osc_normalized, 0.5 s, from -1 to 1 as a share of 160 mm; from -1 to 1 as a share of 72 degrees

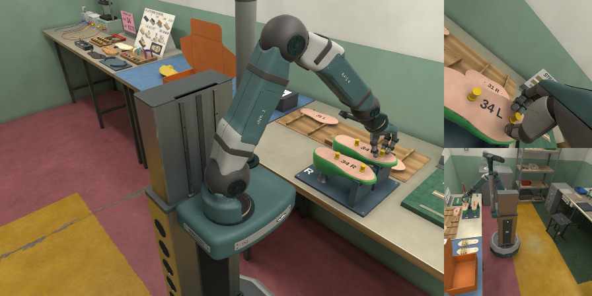R 196 533 132, 5 8 -100, 24 97 9, 26, tips 15 26 124, 24 67 126, 7 67 126. Base. Camera 558 -409 748, -65 52 -55, 64 77 -4

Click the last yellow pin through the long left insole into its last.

[0.017, 0.002, 0.016, -0.039, 0.021, -0.020, 0.46, 0.000, 0.000, 0.000, 0.000, 0.000, 0.000, 0.000, 0.000, 0.000, 0.000, 0.000, 0.000]
